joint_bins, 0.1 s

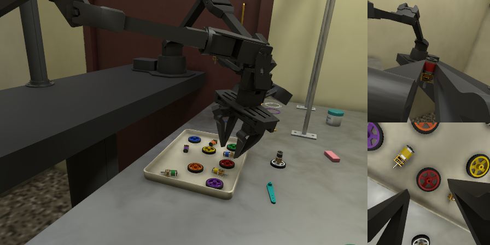R joints 37 59 41 8 85 -18, 496 -107 50, -14 6 -99, -80 58 15, 44. L joints 27 47 81 95 101 55, 393 74 216, -53 -83 18, -84 54 3, 11. Camera 607 -623 296, -37 86 -35, 91 41 4

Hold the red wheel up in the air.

127 128 130 130 126 92 166 128 128 128 128 128 128 4
